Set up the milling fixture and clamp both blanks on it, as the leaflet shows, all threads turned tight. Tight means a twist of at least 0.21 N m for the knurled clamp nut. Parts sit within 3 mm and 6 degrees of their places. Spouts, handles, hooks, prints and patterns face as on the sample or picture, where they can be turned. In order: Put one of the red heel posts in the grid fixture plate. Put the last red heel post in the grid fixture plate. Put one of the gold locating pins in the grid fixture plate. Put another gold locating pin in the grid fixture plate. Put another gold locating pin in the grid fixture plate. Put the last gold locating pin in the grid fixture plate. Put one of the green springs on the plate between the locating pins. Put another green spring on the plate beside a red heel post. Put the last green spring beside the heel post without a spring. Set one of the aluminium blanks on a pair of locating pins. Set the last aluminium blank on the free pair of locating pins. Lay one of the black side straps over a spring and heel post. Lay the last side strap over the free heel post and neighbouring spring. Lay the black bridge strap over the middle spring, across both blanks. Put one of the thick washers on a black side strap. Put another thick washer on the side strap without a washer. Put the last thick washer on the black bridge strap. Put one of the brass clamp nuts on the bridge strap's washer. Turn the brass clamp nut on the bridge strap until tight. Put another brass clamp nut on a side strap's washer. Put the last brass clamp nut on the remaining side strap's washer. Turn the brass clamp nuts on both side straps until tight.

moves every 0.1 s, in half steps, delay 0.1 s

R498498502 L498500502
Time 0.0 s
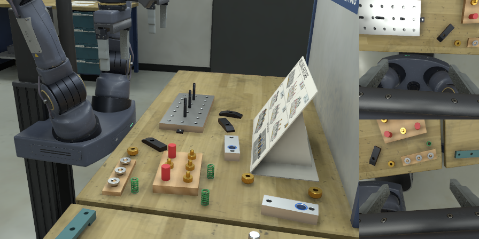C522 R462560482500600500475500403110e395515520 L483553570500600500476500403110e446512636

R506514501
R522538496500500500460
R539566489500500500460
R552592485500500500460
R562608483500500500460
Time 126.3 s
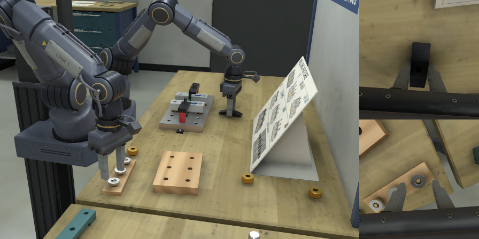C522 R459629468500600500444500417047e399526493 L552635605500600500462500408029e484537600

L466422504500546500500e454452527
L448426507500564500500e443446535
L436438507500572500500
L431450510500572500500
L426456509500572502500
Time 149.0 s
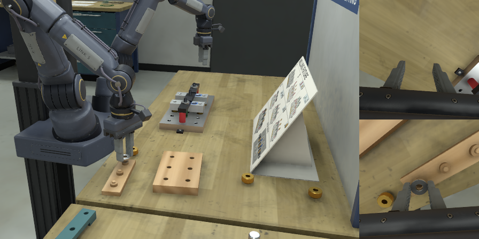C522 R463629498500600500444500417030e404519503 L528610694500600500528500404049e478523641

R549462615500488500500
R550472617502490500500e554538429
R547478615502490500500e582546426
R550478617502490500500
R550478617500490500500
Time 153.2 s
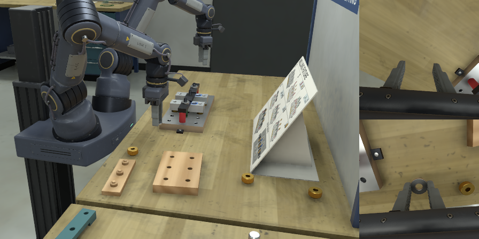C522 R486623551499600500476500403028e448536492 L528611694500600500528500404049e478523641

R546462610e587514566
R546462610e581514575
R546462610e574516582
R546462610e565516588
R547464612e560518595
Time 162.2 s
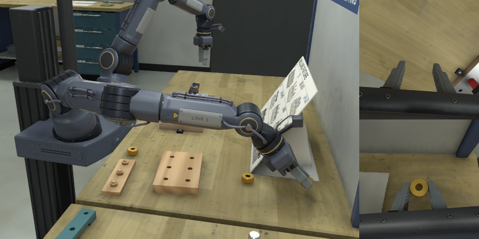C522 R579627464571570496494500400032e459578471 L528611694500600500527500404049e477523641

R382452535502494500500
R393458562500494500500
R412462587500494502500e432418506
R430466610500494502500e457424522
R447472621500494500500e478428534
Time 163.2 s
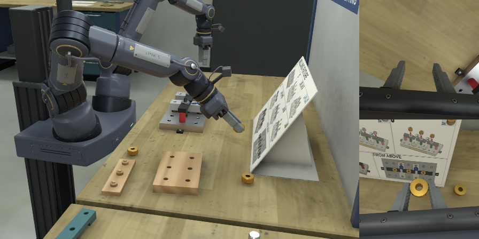C522 R544611515571570501502500400032e438539482 L528611694500600500528500404049e478523641

R462478629e526478540
R462478629e532482541
R464478628e540486544
R466478626e547490546
R464478626e550494552
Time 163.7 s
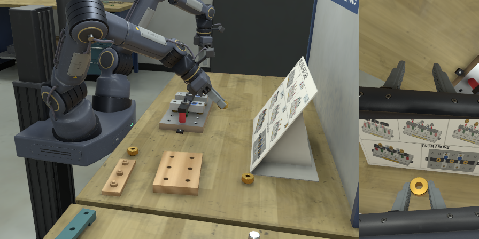C522 R535606549571570501501500400031e447534493 L528610694500600500528500404049e478523641

R464478626e553496559
R462478629e557498569
R463480624e558500575
R462482627e556502583
R457486624e551504592
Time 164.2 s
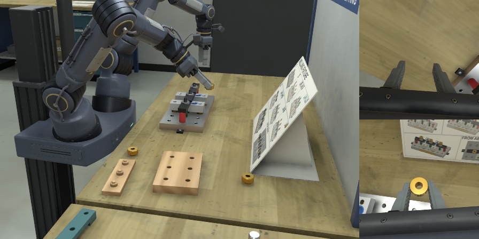C522 R526600582571571501501500400031e461533512 L528611695500600500528500404049e478523641

R453496620
R448514607
R447534587
R459546556
R476546527
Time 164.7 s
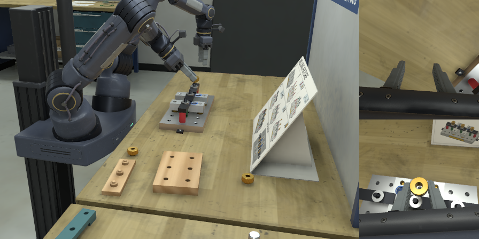C522 R514606608571570501501500400031e470535534 L528611695500600500528500404049e478523641

R491530508
hold
hold
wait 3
R497498496
hold
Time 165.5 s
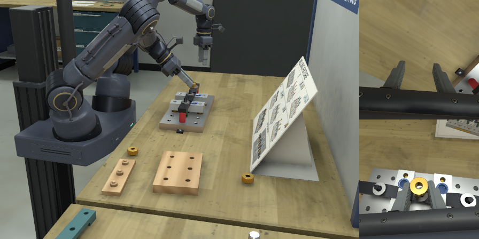C522 R513610609571571502502501400031e471537536 L528611695500600500528500404049e478523641

hold
R498498498498500500500
hold
R496500499
R489502498501500496500
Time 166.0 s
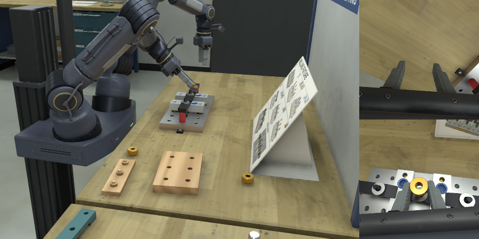C522 R513610609571571501502500400031e471537537 L528611695500600500528500404049e478523641

R486504499
R487506498499500496500e505506505
R496508499
R498512498
R498512498
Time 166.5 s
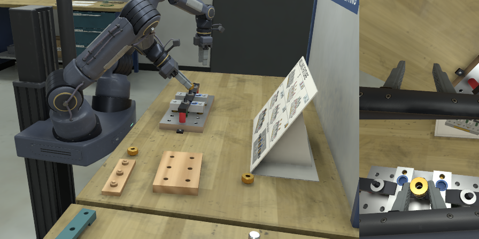C522 R511613609572569501502500400031e472538538 L528611695500600500528500404049e478523641

R498512498
R498510498
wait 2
R495500497500500500510
R498498498500500502508
R497498496501500514500
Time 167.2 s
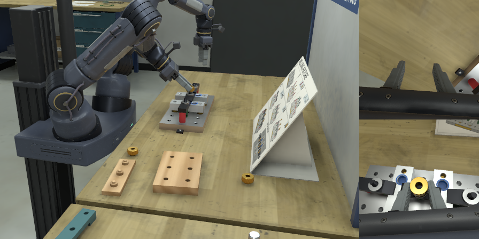C522 R512614609573569501502500400030e473538538 L528611695500600500528500404049e478523641

R497498496499500529500
R498498498499500537500
R498498500501500538500
R498500500500500536500
R498502498500500536500e523528490
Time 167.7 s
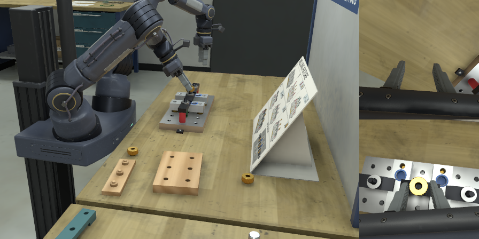C522 R512614609551586501502500400039e475541533 L528611695500600500528500404049e478523641

R496502499500500536500
R498502498499500539500
R498502498499500537500
R498504498499500537500
R498506498500500536500e526540510
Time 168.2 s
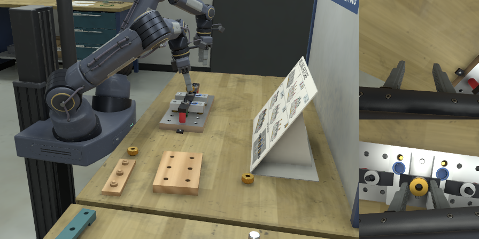C522 R512615609520598500502500400039e481549533 L528611695500600500528500404049e478523641

R498506498500500535500
R498504498500500520500
hold
R496498499500500500500
hold
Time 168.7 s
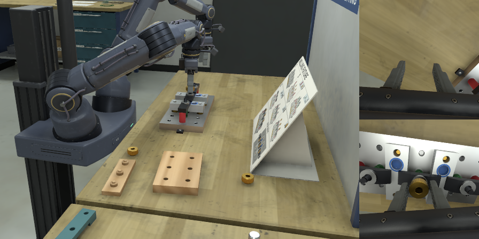C522 R511616609500600500502500400039e484554535 L528611695500600500528500404049e477523641

R498498498500494500500
R498498498500458500500
R498500498500420500500e512522498
R500500498500398498500
R500500498500396498500e514526498
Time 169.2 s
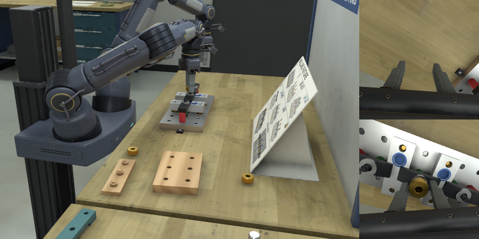C522 R511616609500600500538500408039e486557535 L528611695500600500528500404049e477523641

R498498498500392500500
R496498499500396500500
R498498498500396500500e510522498
R498498498500394500500
R500500498500394500500e510524500
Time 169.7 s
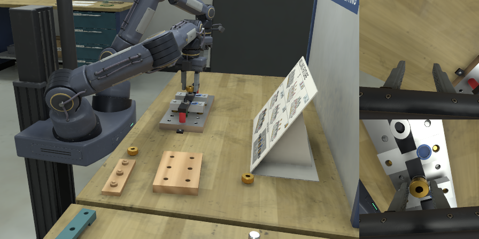C522 R511616609500600500598500478039e488563534 L528611695500600500528500404049e478523641

R498498500500394500500
R498500500500394500500e508522501
R496498499500394500500
R498498498502394500500e506518499
R498498498500394500500
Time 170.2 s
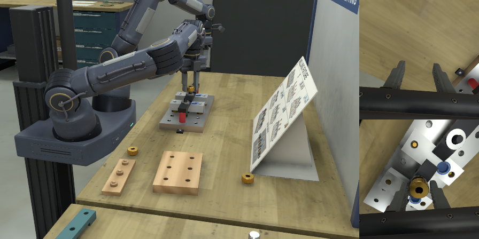C522 R511616609499600500574501567039e490567534 L528611695500600500528500404049e478523641

R498500498500396500500e507520503
R498498498500396500500
R498500498502396500500e500498498
R498498498502394500500
R498498498500396500500
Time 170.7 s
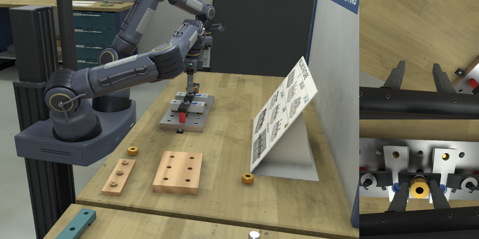C522 R511616609499600500489500599039e491569534 L528611695500600500528500404049e477523641

R498500498500396500500e505516503
R498498498500396500500
R498498498502406500481e506518501
R498498498502438500500
R498500498500472500500
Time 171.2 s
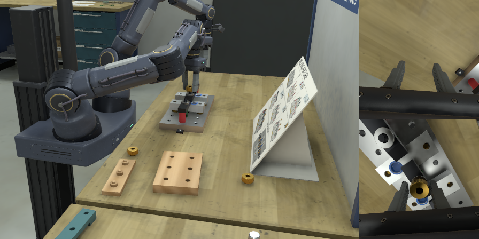C522 R511616609500600500416500554039e492572534 L528611695500600500528500404049e477523641

hold
R498498498500498498500
hold
hold
hold
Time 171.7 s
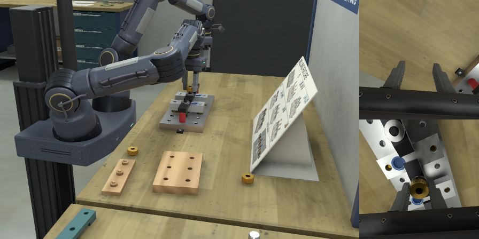C522 R511616609500600500412500548032e492572534 L528611695500600500528500404049e478523641

hold
R498498498500546500500
R498498498500590500500e496488501
R498498498500612500500
R498498498500610500500e496488501
R500498498500610500500
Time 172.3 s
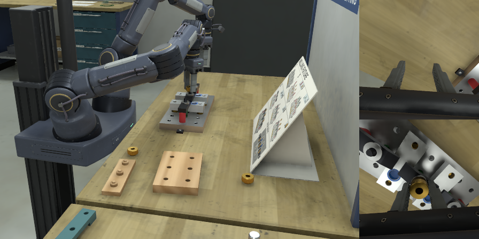C522 R511616609500600500466500594032e491569534 L528611695500600500528500404049e477523641

R500498498500612500500e496486501
R500498498500612500500
R500498498500614500500e494482501
R499500496498614500500
R499500496498614500500e492482501
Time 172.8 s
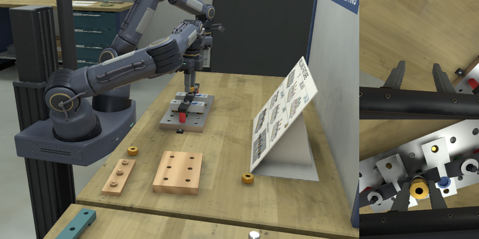C522 R511616609499600501561500579032e489564534 L528611695500600500528500404049e478523641

R499500496498614500500
R499500496498614500500e492482501
R497498496498614500500
R497498494498612500500e491480504
R497498494498612500500
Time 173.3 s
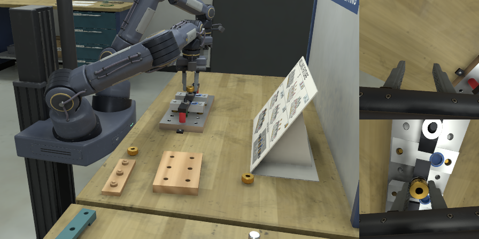C522 R512617609500600501599500489032e487559534 L528611695500600500528500404049e477523641

R497498496498610500500e491482506
R498498498498612500500
R498498498500612500500
R497498496500612500500e487476506
R497498496500610500500
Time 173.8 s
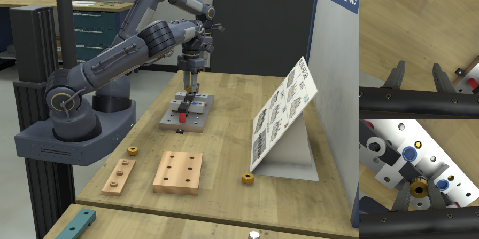C522 R512617609500600500544500410031e483553535 L528611695500600500528500404049e477523641

R497498496500614500500e487478508
R497498496500614500500
R497498496500612500500e486478511
R497498496498614500500
R497498496498612500500e486480513
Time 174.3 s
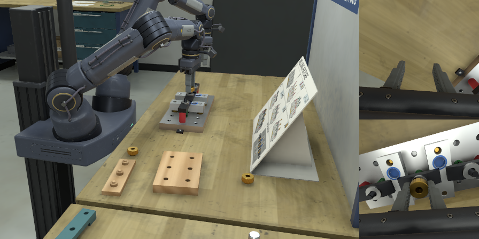C522 R512617609500600500447500415031e479546538 L528611695500600500528500404049e477523641

R497498496500612500500
R497498496500614500500
R497498496498612500500e483480517
R497498496498608500500
R497498496500600500510
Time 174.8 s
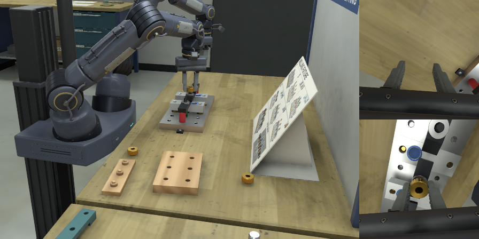C522 R512617609500600500400500499031e475541542 L528611695500600500528500404049e477523641

R497498496500566500508
R497498496500528500500
R498498498500508500500
hold
hold
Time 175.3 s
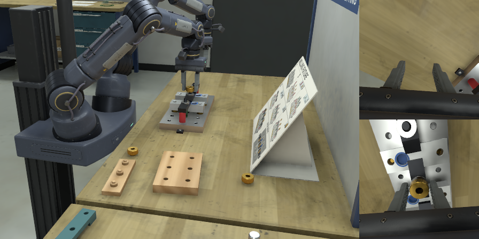C522 R512617609500600500405500530039e473539543 L528611695500600500528500404049e478523641

hold
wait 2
R498500498500454500500e513516492
R498500498500410500500
R498498498500388500500
R498496498500388500500e521524484
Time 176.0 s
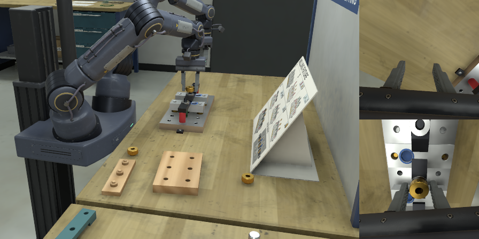C522 R512617609500600500401500489039e475542541 L528611695500600500528500404049e477523641

R498498498500390500500
R498500498500390500500
R496500501500386500500e520526488
R498500498500388500500
R498500498500386500500
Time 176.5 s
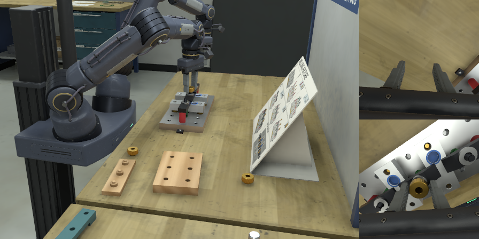C522 R511617609500600500457500410039e481548537 L528611695500600500528500404049e478523641

R498498498500390500500e517526491
R498498498500388500500
R498498498500386500500e517530491
R498498498500388500500
R498500498500388500500
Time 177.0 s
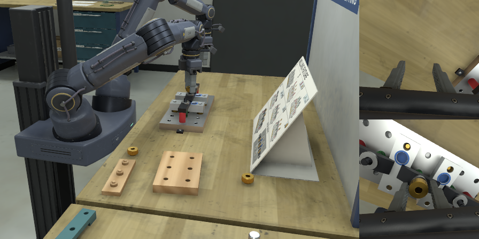C522 R511617609500600500554500416039e484554535 L528611695500600500528500404049e477523641

R498500498500388500500e513526496
R496498499500386500500
R498500498500388500500e514528498
R498498500500390500500
R498500500500386500500
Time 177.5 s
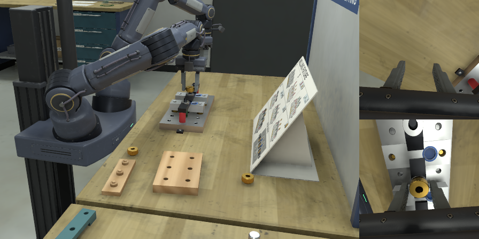C522 R511617609499600500600501500039e487561534 L528611695500600500528500404049e477523641

R498498498502388500500e510522498
R498498498502386500500
R497500496500388500500e510524500
R498498498500390498500
R498500498500388500500e508522501
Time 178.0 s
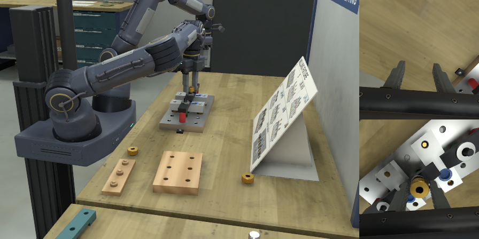C522 R511617609499600500552501585039e490566534 L528611695500600500528500404049e477523641

R498498498500388500500
R498500498500388500500e509522503
R498498500502388500500
R498498498502388500500e506520501
R498498498500392500500
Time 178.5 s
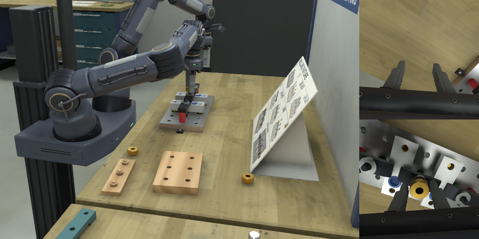C522 R512617609499600500455500589039e491571534 L528611695500600500528500404049e478523641

R498500498500400500481e505516503
R498498500500432500500
R498498498500470500500
R498498498500492500500
hold
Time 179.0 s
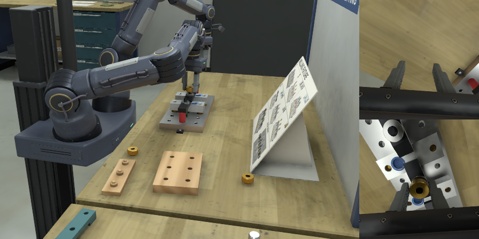C522 R511617609500600499413500549033e492572535 L528611695500600500528500404049e477523641

hold
hold
hold
R498498498500546498500
R498498498500590498500e498492500
R498498498500608500500
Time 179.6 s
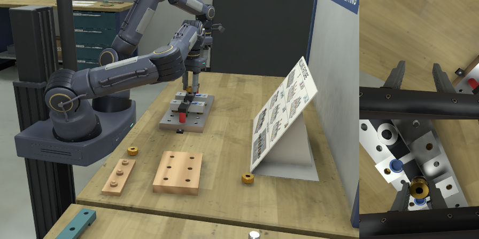C522 R511617609500600500432500573032e492571534 L528611695500600500528500404049e477523641

R498498498500612500500
R498498498500612498500e493482497
R498498498500610498500
R498498498500612500500e496486501
R497498496500614500500
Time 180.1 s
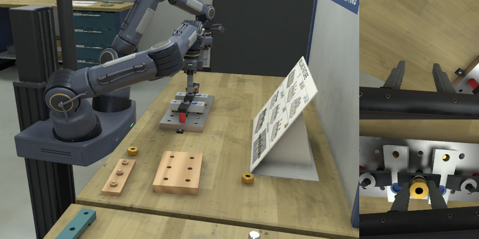C522 R511617609500600500525500597032e490567534 L528611695500600500528500404049e477523641

R497498496500614500500e494484501
R497500496498612500500
R497500496498612500500e492482503
R497500496500612500500
R497500496500614500500e492482503
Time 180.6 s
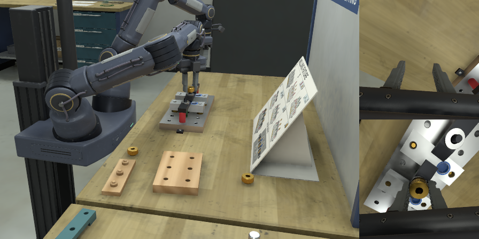C522 R512617609500600501595500530032e488562534 L528611695500600500528500404049e477523641

R497500496498612500500
R497498496498614500500
R497498496500612500500e491480504
R497498496500614500500
R497498496500612502500
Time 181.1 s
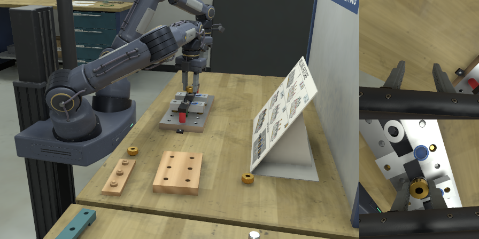C522 R512617609500600500576500435032e485556535 L528611695500600500528500404049e477523641

R497498496500614500500e489478506
R495498497500612500500
R495498497500610500500
R495498497500612500500e486478511
R495498497500614500500
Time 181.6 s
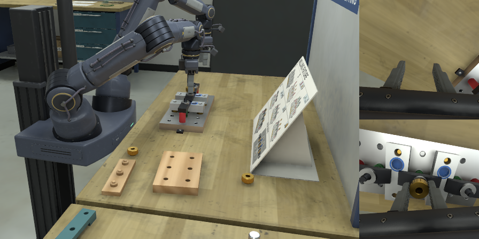C522 R512617609501600500485500401032e481549537 L528611695500600500528500404049e477523641

R495498497500614500500
R495498497500612500500e486478513
R496498499500612500500
R496498499500614500500
R496498499500612500500e484480513
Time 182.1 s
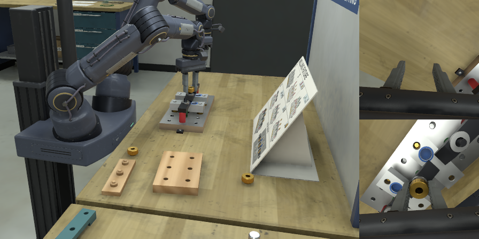C522 R512617609500600500408500460032e477543540 L528611695500600500528500404049e477523641

R498498498500610500500
R498498498500598500510
R498498498500566500506
R498498498500530500500
hold
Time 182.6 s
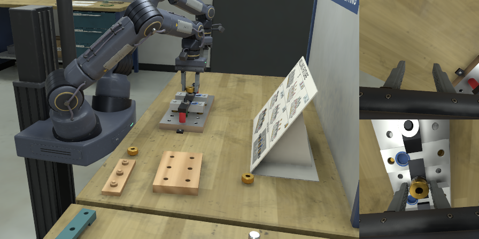C522 R512617609500600500404500529042e473539543 L528611695500600500528500404049e478523641

hold
hold
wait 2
R498500498500456500500e512514490
R498500498500410500500
R498500498500388500500
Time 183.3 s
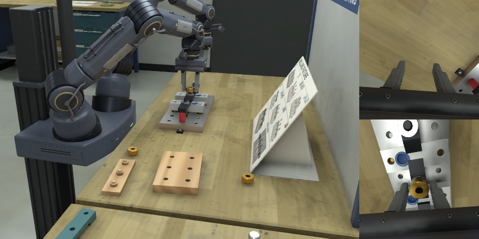C522 R511617609500600500400500509038e475541541 L528611695500600500528500404049e478523641

R498498498500390500500e520524484
R498498498500390500500
R497498496500388500500
R498498498500386500500e518526487
R498500498500388500500
